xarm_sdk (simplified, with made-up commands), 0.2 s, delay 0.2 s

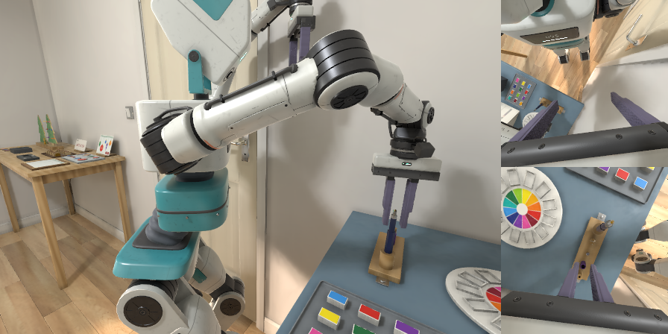R 562 -175 83, 0 0 -100, -90 43 0, 27. L 361 92 463, 0 0 -100, 0 100 0, 128. Base. Camera 179 -683 360, 4 97 -25, 100 -4 0
right.set_servo_cartesian([561.6, -174.9, 82.8, 179.9, -0.2, -115.3])
right.set_gripper_position(178)
left.set_servo_cartesian([361.5, 91.8, 462.7, 180.0, 0.1, -180.0])
left.set_gripper_position(850)
base.move(0.0, 0.0, 0.0)

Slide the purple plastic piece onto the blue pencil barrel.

right.set_servo_cartesian([567.3, -168.7, 74.6, 180.1, 0.0, -115.3])
left.set_servo_cartesian([361.2, 91.7, 462.8, 180.0, 0.0, -180.0])
base.move(-0.3, 0.1, 0.0)
